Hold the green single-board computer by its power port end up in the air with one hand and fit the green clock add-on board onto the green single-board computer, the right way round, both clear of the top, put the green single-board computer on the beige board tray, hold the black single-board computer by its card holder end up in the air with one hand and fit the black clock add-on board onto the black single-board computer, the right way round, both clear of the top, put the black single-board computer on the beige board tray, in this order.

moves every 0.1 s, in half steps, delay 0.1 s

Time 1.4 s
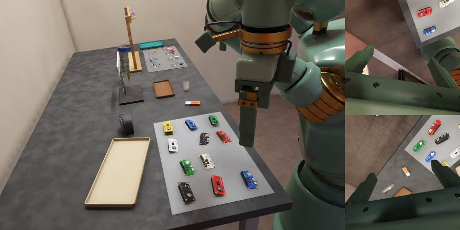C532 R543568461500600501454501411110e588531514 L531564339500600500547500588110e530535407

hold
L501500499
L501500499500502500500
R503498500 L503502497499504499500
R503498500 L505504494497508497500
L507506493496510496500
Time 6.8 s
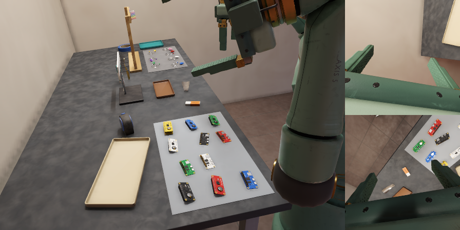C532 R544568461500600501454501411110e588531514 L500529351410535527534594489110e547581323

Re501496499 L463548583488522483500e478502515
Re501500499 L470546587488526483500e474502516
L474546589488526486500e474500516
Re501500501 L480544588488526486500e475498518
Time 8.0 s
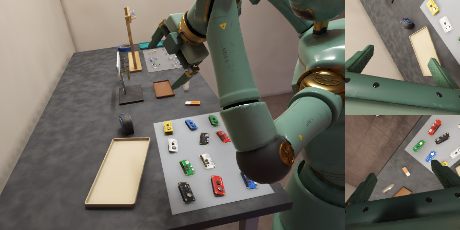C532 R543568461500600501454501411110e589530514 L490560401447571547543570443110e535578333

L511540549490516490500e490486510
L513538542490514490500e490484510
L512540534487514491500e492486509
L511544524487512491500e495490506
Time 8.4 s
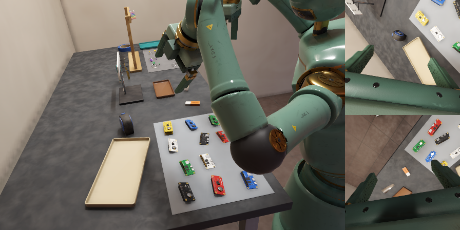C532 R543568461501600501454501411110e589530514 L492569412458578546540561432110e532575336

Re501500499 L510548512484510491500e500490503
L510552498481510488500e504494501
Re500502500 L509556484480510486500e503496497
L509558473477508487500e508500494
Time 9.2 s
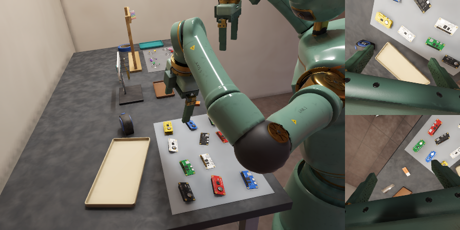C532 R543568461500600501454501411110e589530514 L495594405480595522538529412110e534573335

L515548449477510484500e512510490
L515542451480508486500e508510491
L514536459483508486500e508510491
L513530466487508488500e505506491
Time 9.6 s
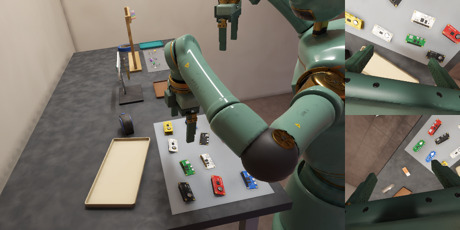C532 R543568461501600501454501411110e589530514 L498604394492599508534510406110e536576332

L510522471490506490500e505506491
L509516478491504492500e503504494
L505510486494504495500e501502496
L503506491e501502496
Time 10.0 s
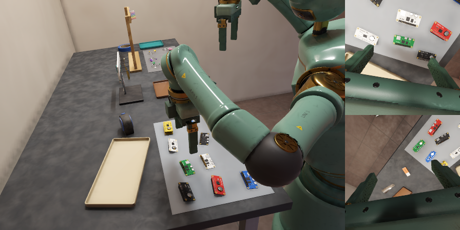C532 R543568461501600501454501411110e589530514 L500609389500600501530501405110e537577331

Le501500499
hold
L503498500
hold
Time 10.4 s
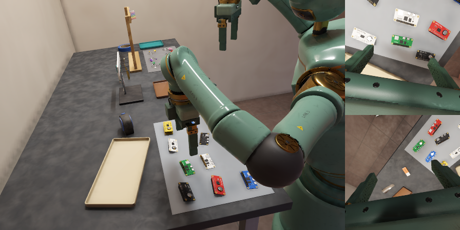C532 R543568461500600501454501411110e589530514 L500610388500600501529500404110e538577330

hold
R501500499 L500500500
Re497500503 Le501490501
R500502500e497494506 L501500501e504482498
Re500488506 L503500500e506478497
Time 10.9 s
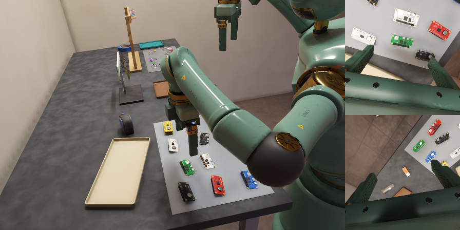C532 R543568461501600501454501411110e588530514 L500610388500600500529500404110e538577330

Re500486506 Le507476496
Re500486506 Le508472497
Re502482504 L501500501e507466498
R501500501e502480504 L501500501500500500500e507464498
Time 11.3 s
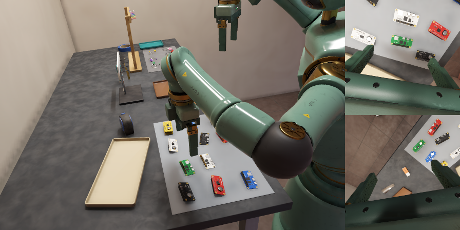C532 R543569461500600501454501411110e588527515 L500610388500600500529500404110e540571329

Re502480504 Le507464498
Re503480503 L501498499e507464498
Re501480501 L503498500e507466498
Re501482501 Le506468500
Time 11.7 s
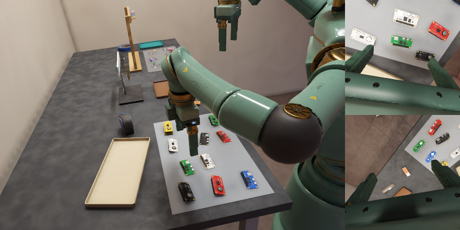C532 R543569461501600501454501411110e589523516 L500610388500600500530500404110e541563329

R503498500e501484501 Le506472500
Re503486500 L500496500e506478500
Re503488500 Le503482500
R500496500
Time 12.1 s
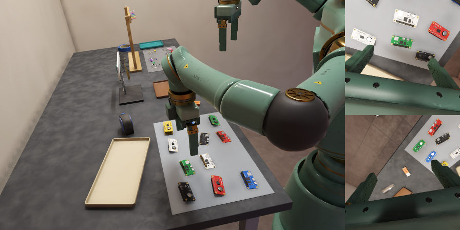C532 R543569461500600501454501411110e590519516 L500610388500600500529500404110e542557329

Re500496500 L503496500e503492500
hold
R503498500
R503500500
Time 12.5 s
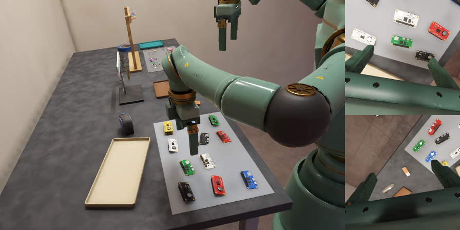C532 R543568461500600501454501411110e590518516 L501610388500600500529500404110e543555329

L500498500
R501498499500500500460 L500498500500500500469
R501498501499504501460 L501510501
R499502504494510500460 L503528500
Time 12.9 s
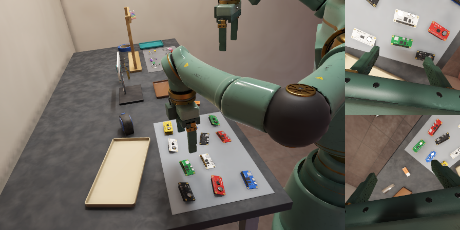C532 R543568461500600500454501411110e589518516 L500610388500600500529500404079e543555329

R497508509490518499500 L503548500
R495512511486526500500 L501568501
R495514514483530501500 L501564501
R493516516482532499463 L501542499501500501500
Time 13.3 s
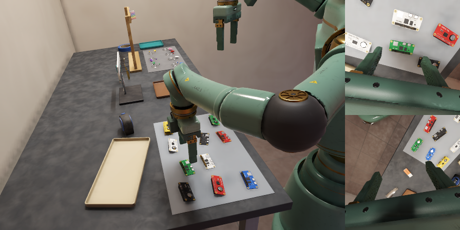C532 R542570463499600492440493420074e589521521 L501622388501600499529499404079e542558330

R496510510486524500500 L501520499
R500504503494512500500
hold
hold
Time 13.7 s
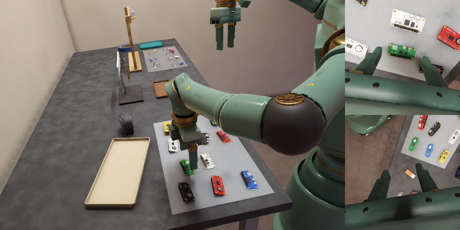C532 R541572465498599484429488430052e590526528 L501626388500600500529500404079e542559330

hold
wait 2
R503496500 L501498501
hold
hold
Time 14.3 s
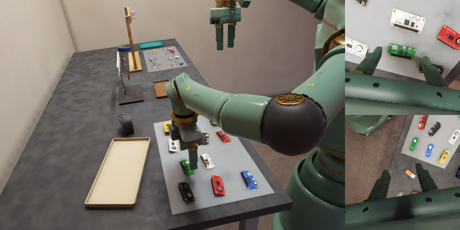C532 R542572465498599485429488430052e590526527 L501626388500600500529500404079e542559330

hold
R497506506492514500500 L497510497500498500500
R493514513483528501500 L493522496
R491516519480532501500 L494528497500498500500
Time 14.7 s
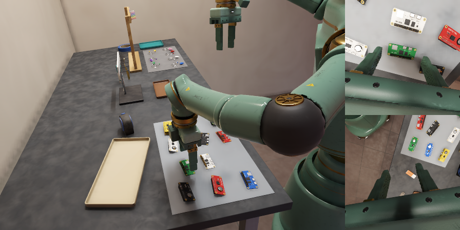C532 R541573465497598481425485436052e590527529 L500628388500600500530500405079e542559330

R491514516482534499500 L496530499
R492514514483534501500 L499526499500498500500
R493514513483530501500 L500520500
R496508510489518500500
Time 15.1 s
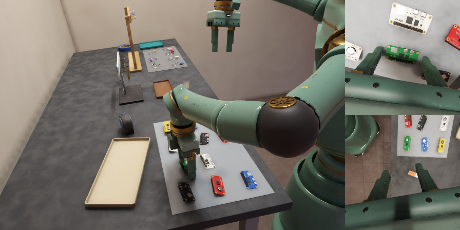C532 R539577469490595469411477459052e593535538 L499634387500600500531500405079e541561331

L501502499
hold
hold
hold
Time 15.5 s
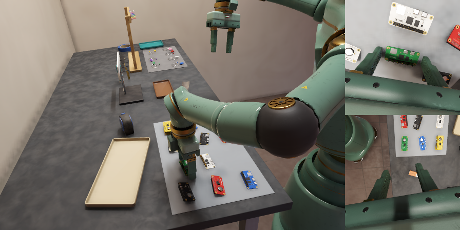C532 R539577470488594467409476465052e594537541 L499635387500600500531500405079e541562331

hold
R497506506492514500500 L501500501500500500460
R493512513484528499500 L501500501500500500460
R492514517482534499500 L501500501500500500460
R491514516483532501500 L500502500500500500490
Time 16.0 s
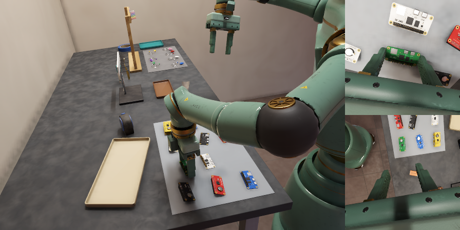C532 R538579472484591462406474479052e595540543 L499635387500600500531500405064e541562331

R495508509489520500500 L500502500500500500490
L500500500500500500490
hold
hold
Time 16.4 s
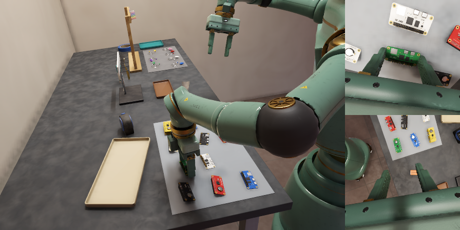C532 R536581473479588458404473493052e598545548 L499635387500600500531500405063e541562331

hold
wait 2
R499500501499504501500 L500488500
R499502504497508500500 L501476501
R497506509493514499500 L503464511499494499500
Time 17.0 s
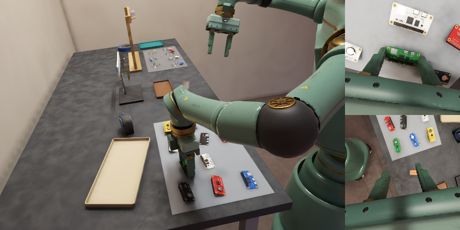C532 R536581473478588458404473495052e598545548 L499633387500600500531500405063e541561331

R495508511489520500500 L506458525497486494500
R493510513487522502500 L507466545497478489500e470482532
R493508513487522502500 L510478559495470487500e459480549
R493510513487522499500 L511482565494466486500
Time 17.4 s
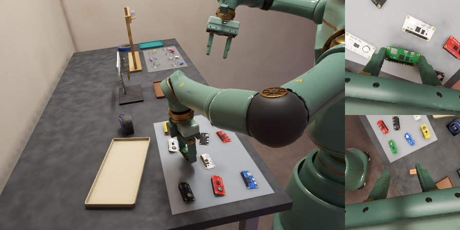C532 R535583476471584454404473511052e601549551 L500626395505600499543497410063e538559335

R495508511487522499500 L513482565495466485500
R495510511489522500500 L515482566495466485500
R493508513489522500500 L513482567497464486500
R493510513487522499500 L512484566497464486500
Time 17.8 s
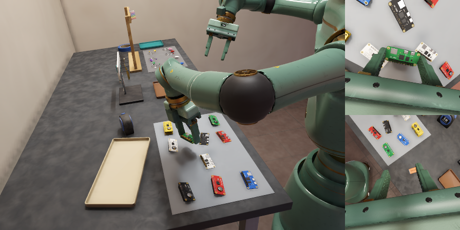C532 R533585478463580452408475529052e604554554 L503622410517599498565487425063e529555347

R495510511487522502500 L512484566497466486500
R493510513487524502500 L512482569497466486500
R493508513489522500500 L512482569495466485500
R493508513487522499500 L512482569495466485500
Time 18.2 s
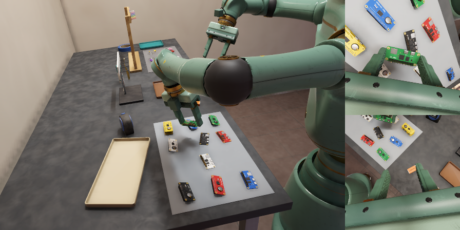C532 R531587481455575452414479547052e607558557 L505619425528596501580477445063e524553359

R493508513489522500500 L512482569497466486500
R496510513489522500500 L513482567497466486500e489486556
R496508513487522502500 L512482566497464486500
R493510513486524500500 L511482570497464486500
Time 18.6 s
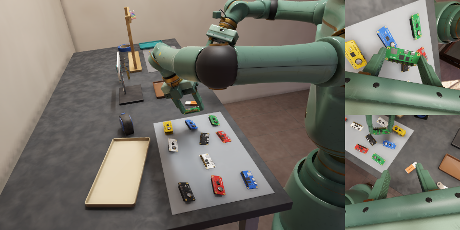C532 R530589484447571453424484563052e610562559 L508615440538592507589466468063e521550372

R493510513487522499500 L511482570497466486500
R495510514489522500500 L511482570495466487500e496516545
R495508514489522500500 L511482570495466487500e497528541
R493508513489522500500 L511482570497464486500e498530540
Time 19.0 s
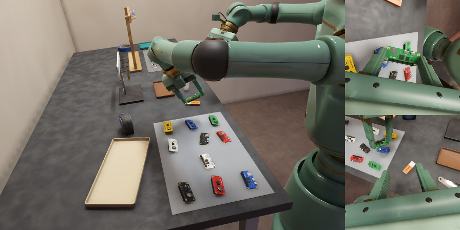C532 R528591488439566457436490576052e613567560 L510611455544588514590456493063e520550383

R493510513489522500500 L511482570497464486500e500528541
R493512513489522500500 L511482570497466486500e501526542
R490512510489520500500 L511482570497466486500e503526541
R486516500494512500500 L509482569497464486500e504526539
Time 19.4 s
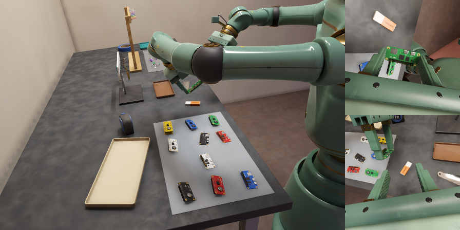C532 R526594490432563462449498586052e615571561 L512607471549584524583446518063e520556393

R481518494497506500500 L508484565497466486500e507524539
R483516492 L507486551498474490500e505518532
R488512492 L505490535500484494500e503510520
L503494517500492497500e502504510
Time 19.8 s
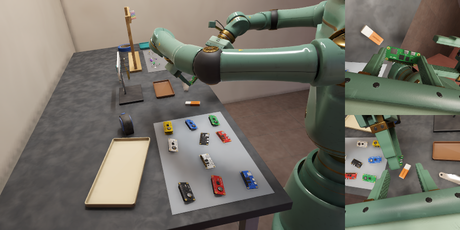C532 R523597489431562463453500588052e613574559 L514604483550580533571440536063e521561401

hold
hold
hold
hold
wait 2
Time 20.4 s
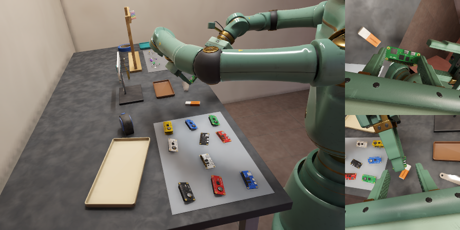C532 R522598489430562463453500588052e613574559 L514604485550579534570439538063e521562403

L500500497
hold
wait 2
R496504496
R491508492
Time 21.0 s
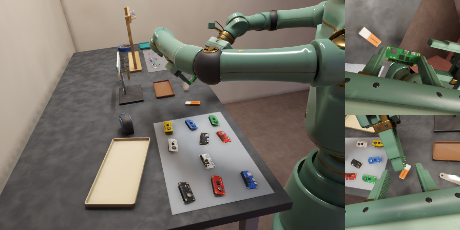C532 R522598489430562463453500588052e613574559 L513604484550579534570439538063e521562402

R488514486500502500500
R487518485
R487516488
R491510492
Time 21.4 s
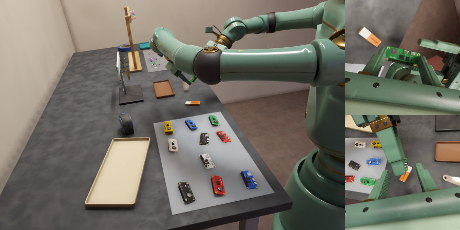C532 R519601486430562464454500589052e610576556 L513604484550579534570439538063e521562403

R496506496
hold
hold
hold
R503498500503500500460
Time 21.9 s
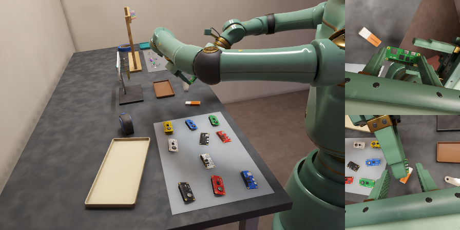C532 R518603486430562464454500589052e608578555 L513604484550579534570439538063e521562403

R503498500503500500460
R501498499500500500460
hold
R501498499500500500460
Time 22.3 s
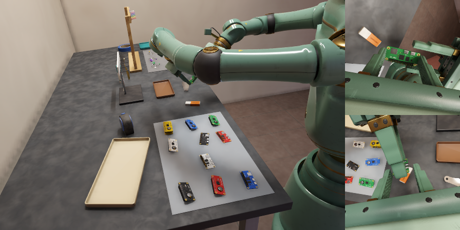C532 R518602486430562464454499589031e608577555 L513604484550579534570439538063e521562403

R501498501500500500490
R501498501500500500490
R500498500500502500490
hold
hold
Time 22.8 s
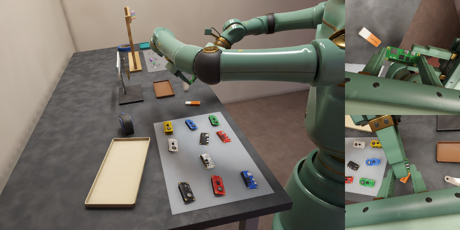C532 R518602485430562464454500589030e608577555 L513604484550579534570439537063e521562403

hold
hold
L501500499500498500515
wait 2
R501500499
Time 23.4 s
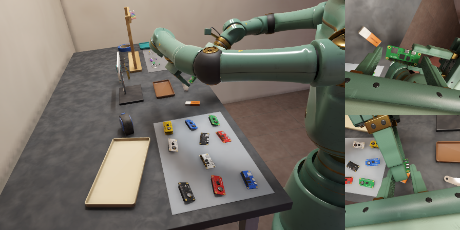C532 R518602486430562465455500589030e608577555 L513604484550579534570439538078e521562402

L499492499
L494484495
L487480488500504503500
L482478481500510506500
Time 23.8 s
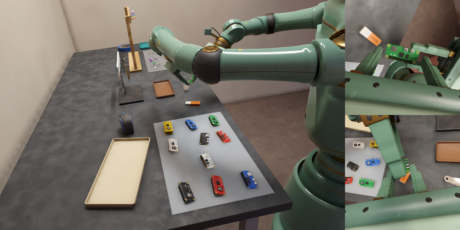C532 R518602486430562465454500589030e608577555 L512602483550579534570439538078e521561402

L484486474500518508500
L488504466499526513500
L490516464498532514500
L492520462498534514500
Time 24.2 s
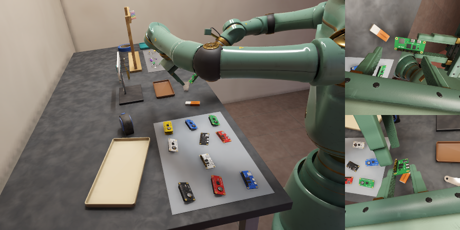C532 R518602486430562465454500589030e608577555 L509601477549583526579445526078e521559402

L492520465499534516500
L492520465499534516500
L492518462499534516500
L490520464498534517500
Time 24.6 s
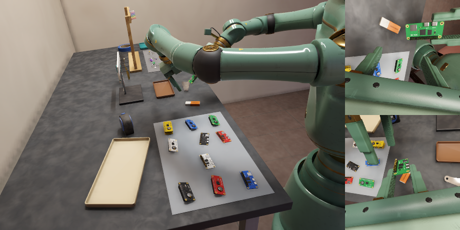C532 R518602486430562465454500589030e608577555 L507606470544589513589455505078e521560401

L490520464498534517500
L490520464499534516500
L489518465499534516500
L490518466499534516500
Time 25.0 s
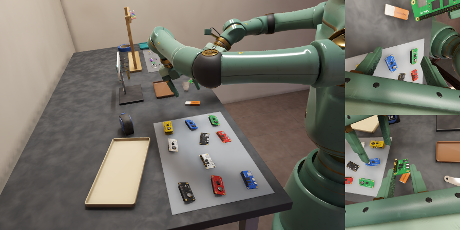C532 R518602486430562464454500589030e608577555 L505611461535594502592466481078e520562397

L490518466499534516500
L492518465499536516500
L502516472499536516500
L514510480499534516500
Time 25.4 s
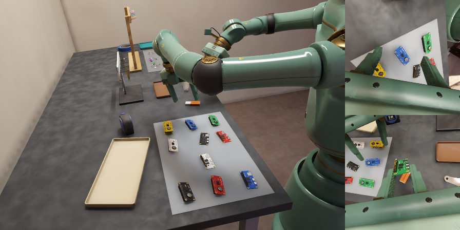C532 R518602486430562464454500589030e608577555 L503615454523597494587477457078e520564392

L525508485498534517500
L534506488498534517500
L536504490499534516500
L536504490499532513500
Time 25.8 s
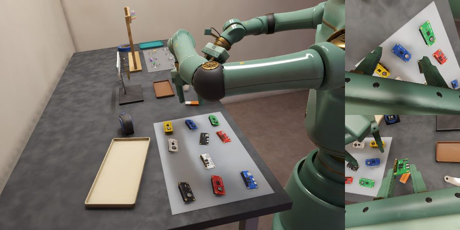C532 R518602486430562464454500589030e608577555 L508617451508599489576487436078e519566387

L538504492498534514500
L537504493499534516500e501514490
L537504493499534516500
L535506492499534516500
